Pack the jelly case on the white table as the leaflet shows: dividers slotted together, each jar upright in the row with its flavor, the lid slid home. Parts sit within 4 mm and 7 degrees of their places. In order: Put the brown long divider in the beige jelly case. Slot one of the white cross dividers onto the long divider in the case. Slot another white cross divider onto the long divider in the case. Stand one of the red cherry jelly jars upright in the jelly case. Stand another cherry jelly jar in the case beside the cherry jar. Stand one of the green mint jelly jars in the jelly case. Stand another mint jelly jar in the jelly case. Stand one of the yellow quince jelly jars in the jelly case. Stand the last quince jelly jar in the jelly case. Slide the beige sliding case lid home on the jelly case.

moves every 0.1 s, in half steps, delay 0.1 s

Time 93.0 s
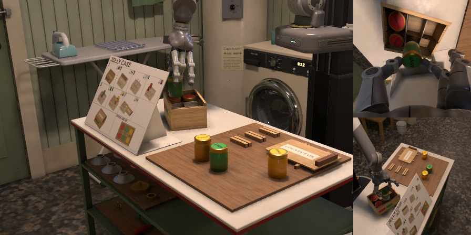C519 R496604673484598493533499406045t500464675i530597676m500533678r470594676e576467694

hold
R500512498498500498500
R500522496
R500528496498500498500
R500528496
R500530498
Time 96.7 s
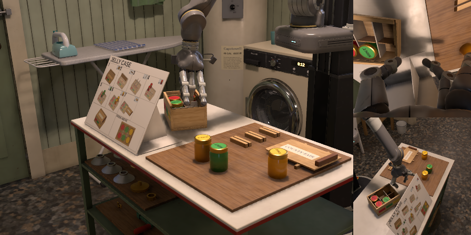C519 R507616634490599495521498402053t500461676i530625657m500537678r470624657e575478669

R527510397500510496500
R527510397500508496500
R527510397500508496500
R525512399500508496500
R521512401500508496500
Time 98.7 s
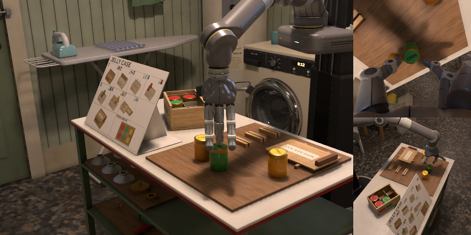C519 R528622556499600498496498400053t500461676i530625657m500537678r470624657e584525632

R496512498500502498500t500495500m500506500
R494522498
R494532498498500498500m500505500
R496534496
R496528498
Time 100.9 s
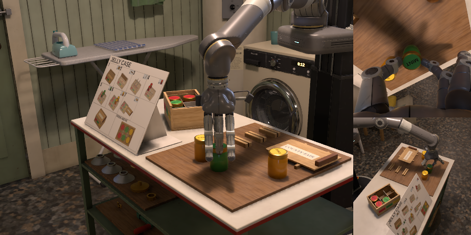C519 R528629556500600497495497400045t500464675i530613666m500533677r470614665e582529632

R494428508r500492505
R489420524i500497502r500492505
R486424539i500496502r500492505
R481438557i500495503r500491504
R479450571i500497502r500493503
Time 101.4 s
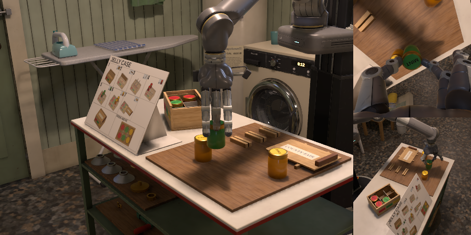C519 R526610562500600497495497400045t500464675i530606671m500533677r470602673e584511636

R476466577i500497502r500495502
R477480575
R479492561502498500500i500500499
R484498545e511462519
R488500534i500500499
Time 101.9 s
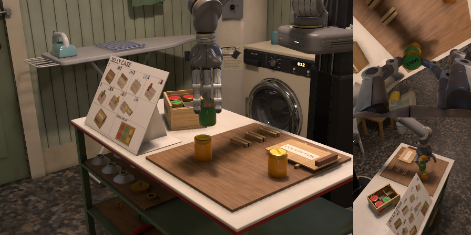C519 R521601582500600497496497400045t500464675i530601674m500533677r470595676e583493646

R489500532i500496502
R486500547502500498500i500494503
R481500569
R478500589502500500500
R477500599
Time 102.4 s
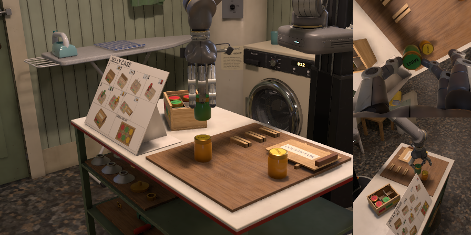C519 R517601595500600497496497400045t500464675i530597675m500533677r470595676e583487652

R479500601500498500500
R481498603
R483498603
R487500600e510460545
R492500590
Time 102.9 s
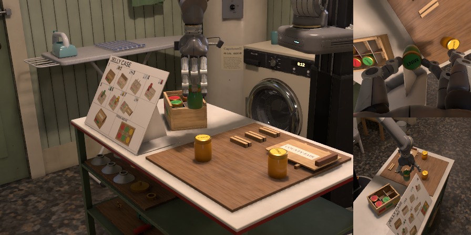C519 R513600624500600497497497400045t500464675i530596676m500533677r470595676e581476666

R495500576504498500500
R497500556
R500500538
R503500530
R505498528
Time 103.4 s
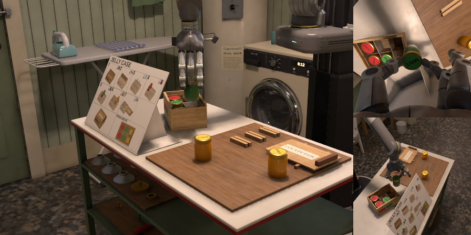C519 R511600645500600498498498400045t500464675i530596676m500533677r470595676e582470674

R506500546
R501504572
R494504590
R492508592500498498500
R490516578
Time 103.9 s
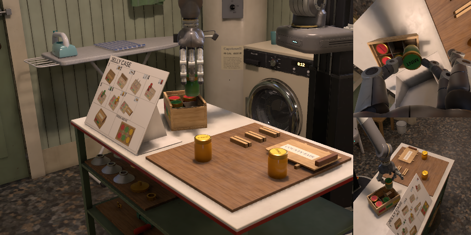C519 R512600661499600499498499400045t500464675i530596676m500533678r470595676e582466682

R493520558
R496518534e497498514
R499514512e500498506
R504508496e498498506
Re498498508
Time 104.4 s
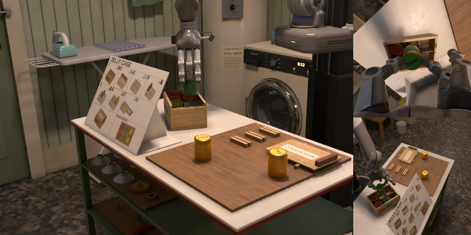C519 R510604676501600498499498400045t500464675i530596676m500533678r470595676e580466687

hold
hold
hold
hold
hold
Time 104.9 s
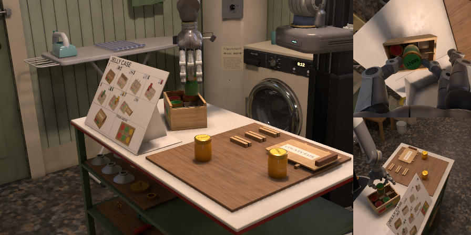C519 R511604676500600498499498400045t500464675i530596676m500533678r470595676e580466687

hold
R502500494500500502500
hold
hold
hold
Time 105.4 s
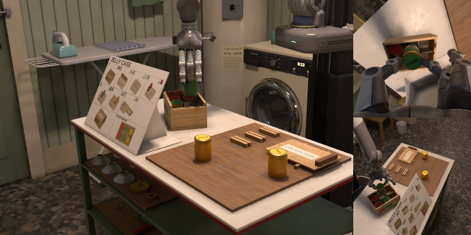C519 R511604675499600498499498400045t500464675i530596676m500533678r470595676e580465687

hold
hold
hold
R502510502498500498500
R504520504
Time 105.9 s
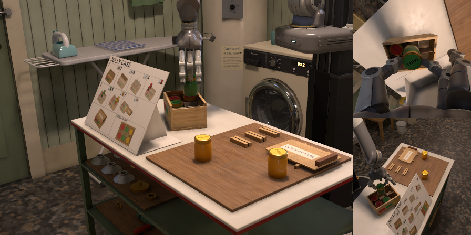C519 R511604676500600498499498400045t500464675i530596676m500533678r470595676e580465687

R504536502
R502550498
R502558496
R500558496
R500550498
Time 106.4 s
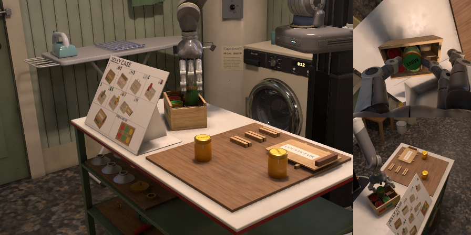C519 R511615676501600497499497400045t500464675i530596676m500533678r470595676e574470686

R500542496
R502530494
R502518496
hold
hold
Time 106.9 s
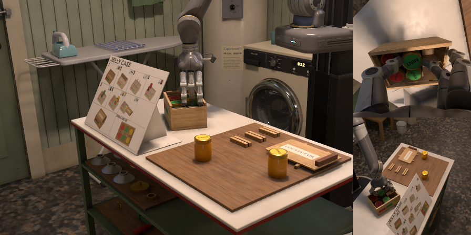C519 R511625676501600497499497400045t500464675i530596676m500533678r470595676e569476684

hold
R500502498t500511498i500499500m500483496
Rt500499500i500499500m500499500
Rt500499500i500501500m500501500
Rt500498500i500501500m500502500
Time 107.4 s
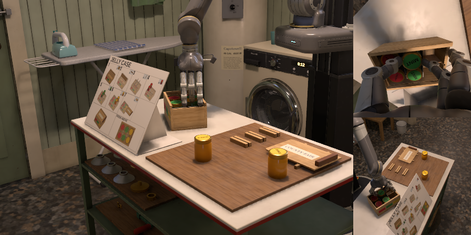C519 R511625676501600497499497400048t500463676i530595676m500534678r470595676e568476684

hold
Ri500511494m500502500r500512494
R500496498t500499500i500517490r500517491
R500484498t500499500i500517490r500517490
R500472494i500516489m500501500r500516489
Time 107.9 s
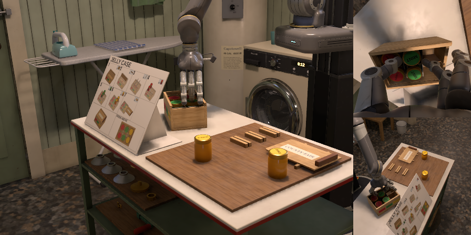C519 R511624676500600497499497400051t500462676i530608670m500536678r470607670e569476685

R501464488i500513490r500513490
R502468466500498500500i500510492r500510492e518484499
R505478436i500506495r500507495
R506488410502496500500r500504497
R507498398502496500500i500501499
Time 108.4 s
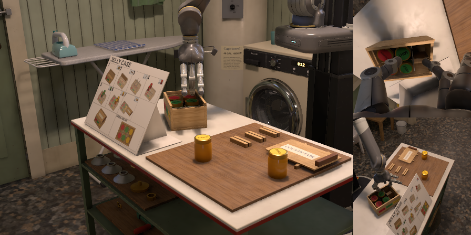C519 R512616666500600497500497400052t500461676i530624658m500537678r470624658e574472682

R507504392500496500500
R507508392500496500500r500503498
R507510390500496500500
R507512390500496500500r500503497e504528456
R507512392500496500500
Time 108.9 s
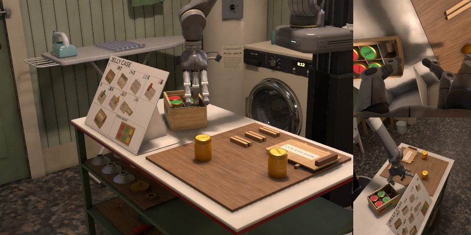C519 R514617637501600498504498400052t500462676i530625657m500537678r470624657e577478668

R507512392500496502500
R505512392500496502500
R505512392500496500500
R503512392498494500500
R501514394
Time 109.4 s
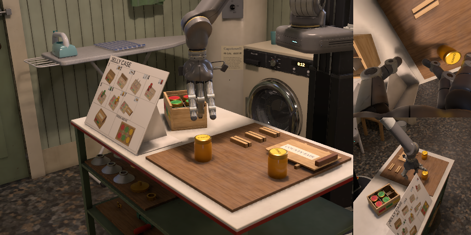C519 R516619607500600499508499400052t500462676i530625657m500537678r470625657e579489653

R501514400498496500500
R498514406500496500500
R496512416498496500500
R497510432e513534471
R502508446498498502500e517520477
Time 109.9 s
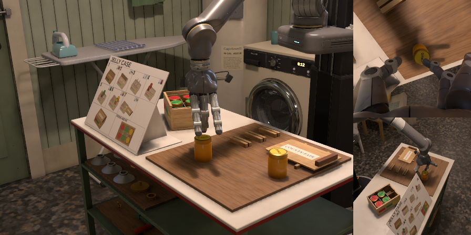C519 R517621581500600498512498401052t500462676i530625657m500537678r470625657e578506643

R502506464500498502500
R499504480
hold
R496504496
hold
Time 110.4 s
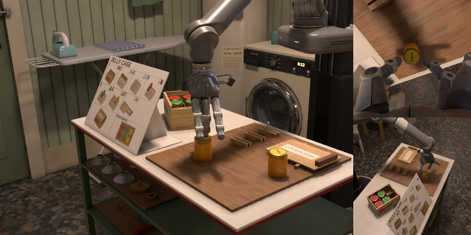C519 R517622575500600499513499401052t500462676i530625657m500537678r470625657e579512639

hold
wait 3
R496504498
R494504498
hold
R496504498
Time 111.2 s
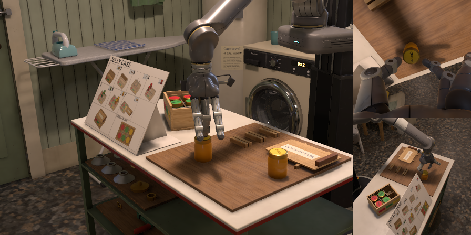C519 R517622574500600498513498401052t500462676i530625657m500537678r470625657e579513639

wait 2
R496512498t500494500m500506500
R496522498498500498500
R496532498
R496536500
R498530500
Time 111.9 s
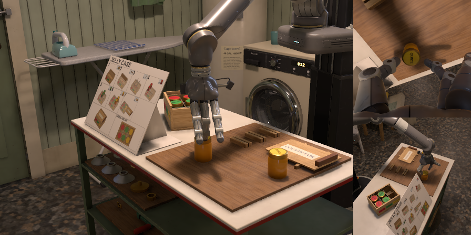C519 R517625574500600498513497401061t500457676i530625657m500542678r470625657e577515639

R498518498
hold
R496506498
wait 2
Rt500504500m500496500
Rt500512500m500488500
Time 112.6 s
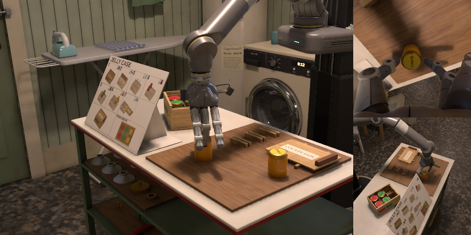C519 R517629575500600497513497401063t500456676i530625657m500542678r470625657e577517638

hold
Rt500507500m500493500
Rt500504499i500498502m500493498r500498502
Rt500511497i500494505m500480494r500493506
Rt500519494i500493506m500469489
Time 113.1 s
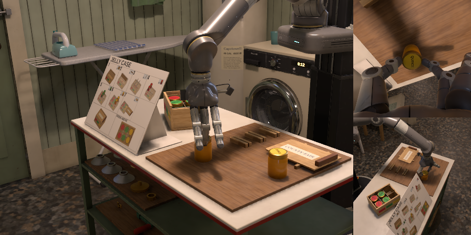C519 R517629575500600497513497401048t500463676i530624657m500534678r470624657e577517638

Rt500520494i500493506r500492506
R498500498t500523493i500492506m500468489r500492506
R498490498i500492506r500492506
R498474500i500492506r500492505
R495452514t500522494i500492505r500492505
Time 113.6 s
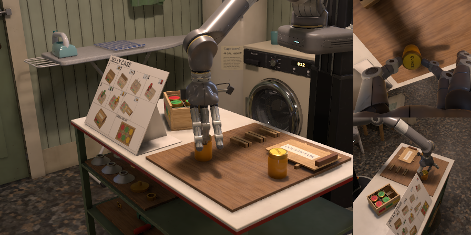C519 R517628575500600498513497401046t500464675i530613667m500533677r470612667e577516639

R495436532i500493504r500492505
R493442558i500497502r500492505
R493460574i500495502r500492505
R495476570502498498500i500495503r500493504
R495486556i500496502
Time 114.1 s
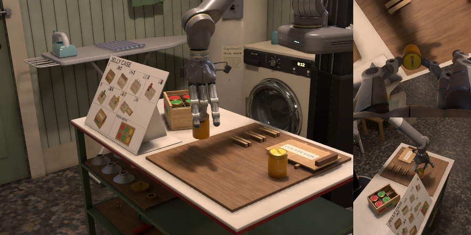C519 R516614589500600497513497401046t500464675i530604672m500533678r470600674e579499646

R496496538i500495502r500498501
R497498528
R494496540
R489494560i500496502r500499500e511458527
R482490581500498500500
